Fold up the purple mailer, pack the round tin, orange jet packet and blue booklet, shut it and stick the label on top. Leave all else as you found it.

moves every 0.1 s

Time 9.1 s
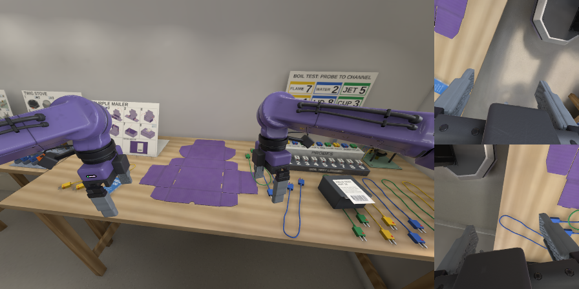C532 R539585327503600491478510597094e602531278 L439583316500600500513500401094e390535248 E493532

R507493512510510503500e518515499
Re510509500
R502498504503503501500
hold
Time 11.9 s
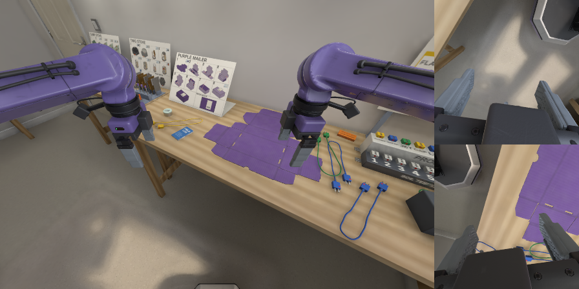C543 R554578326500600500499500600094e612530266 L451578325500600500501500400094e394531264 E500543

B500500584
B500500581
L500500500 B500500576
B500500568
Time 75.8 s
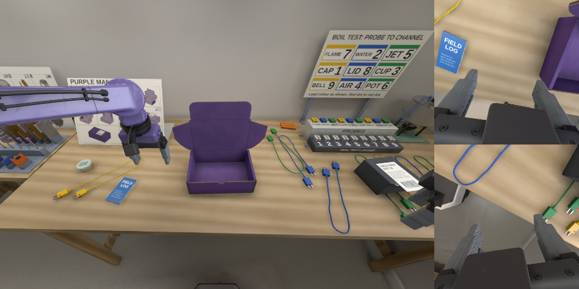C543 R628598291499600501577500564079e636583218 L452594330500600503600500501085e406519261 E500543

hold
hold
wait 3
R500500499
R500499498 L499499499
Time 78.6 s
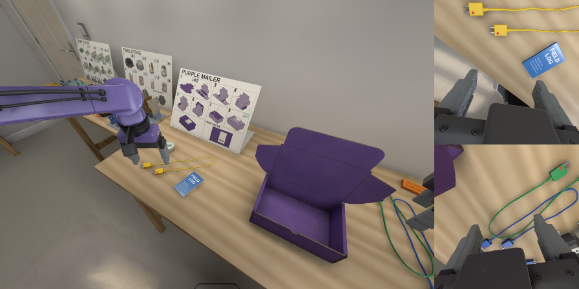C543 R629598290501600500576500565079e636582217 L451593330500600503600500501085e406518260 E500543

hold
hold
hold
hold
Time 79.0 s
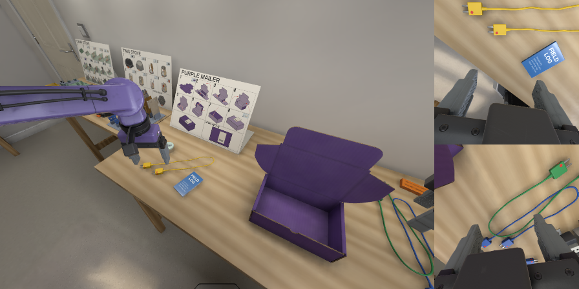C543 R629598290500600500576500565079e636583216 L452593330500600503600500501085e406518261 E500543

hold
R500500500
hold
hold
R515502511501499499500 L497505523500499500500
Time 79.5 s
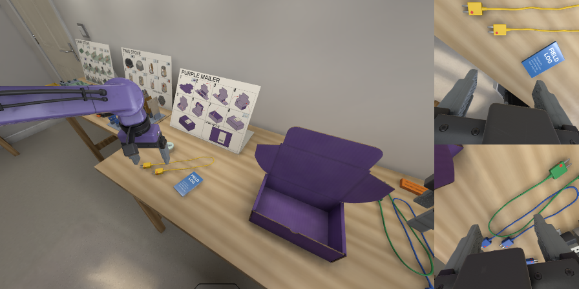C543 R629598290501600500576500565079e636583217 L452593330500600503600500501085e406518261 E500543

R531504521501498499500e503497514 L495509546499497500500
R546506531502497498500e504494520 L493514567499496500500
R552508537502496498500e504492523 L493517576498495500500
R554508538502496498500 L492518579499495500500
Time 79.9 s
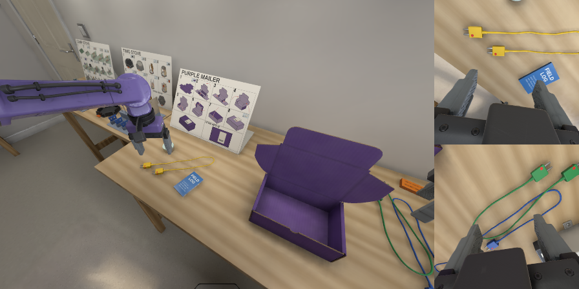C543 R640599297501600501574498567079e637581222 L450596345500600501600500505085e412522272 E500543

R554507537503496497500 L492517577499495500500e535540556
R554506536503496497500 L492519577500495500500
R554507536503496497500 L493525573500495500500
R554507537503496497500 L494541557
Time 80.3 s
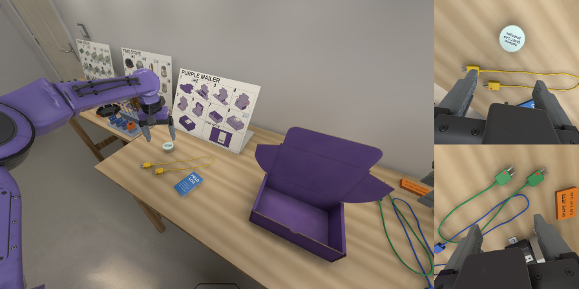C543 R656601309503600503571496570079e638578231 L447602369500600499599500510085e423535290 E500543

R554507537503496497497 L497553537
R555506536503496497497 L498547518
R554507535503496496500 L499530508501500500500
R550515533503496496500
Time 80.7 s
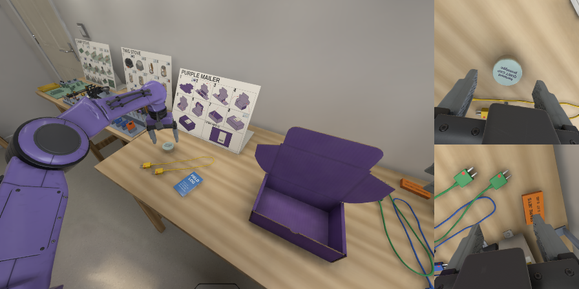C543 R672604320504600505568494573076e637569242 L447615378500600499599500512085e429547297 E500543

R544526530503496496500
R532540521
R519548513
R509540505
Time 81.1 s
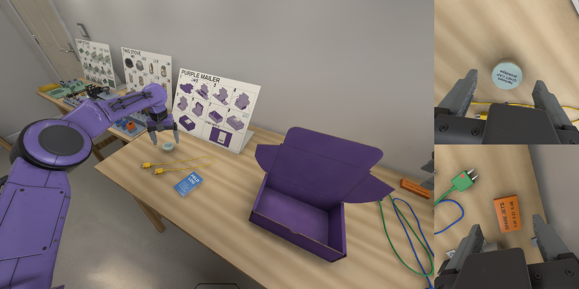C543 R683613328506600507566491575076e634565253 L446616378500600500599500512085e429548297 E500543

R504525501
hold
hold
hold
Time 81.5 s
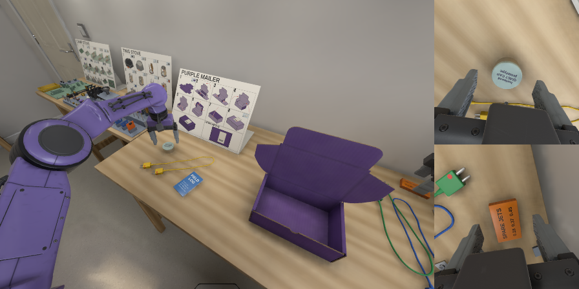C543 R684620328507599508565490575076e634567254 L446616378500600500599500512085e429548297 E500543

hold
R499514501500501500489 L500507499500500500493
R498525502 L500515498500500500486
R498526502500501500500 L500522498
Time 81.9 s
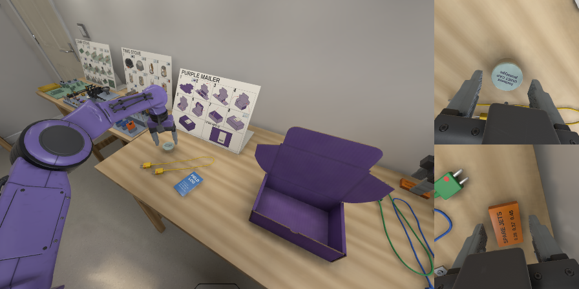C543 R684624328507599508566490574065e634567254 L446618378500600500599500512071e429548298 E500543

L501524498
L501519499
R500502500
hold
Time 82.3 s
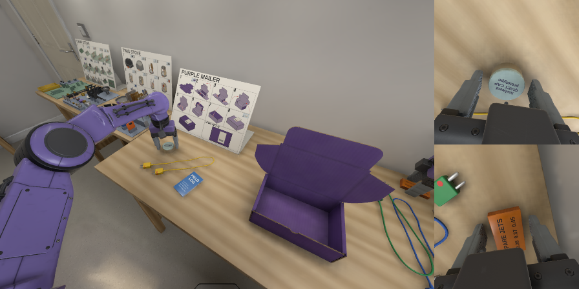C543 R683627329507599508566490574065e634568254 L447624378500600500599500512071e429550298 E500543

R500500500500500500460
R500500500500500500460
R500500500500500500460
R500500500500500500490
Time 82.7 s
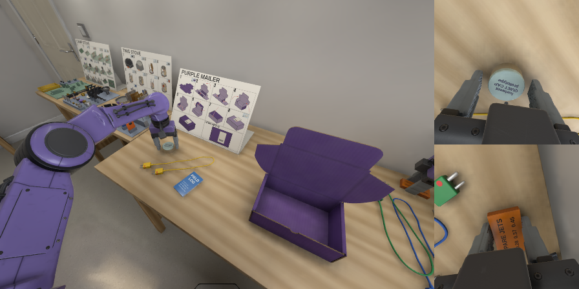C543 R683627329507599508566490574044e634568254 L447624378500600500599500512071e429550298 E500543

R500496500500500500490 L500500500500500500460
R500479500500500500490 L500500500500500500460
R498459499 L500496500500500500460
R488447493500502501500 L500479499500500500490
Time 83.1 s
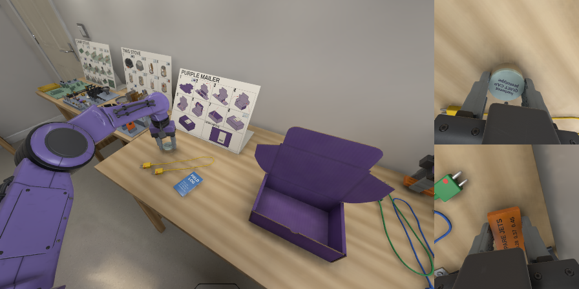C543 R683620329507599508566489574044e634567254 L447624378500600500599500512049e429550298 E500543

R476446486499504501500 L500460495500500500490e494483492
R462458476498507502500 L501450482500501500490e486468483
R452470470498509502500 L504451466500502500500
R444481465497510503500 L505460451500503500500
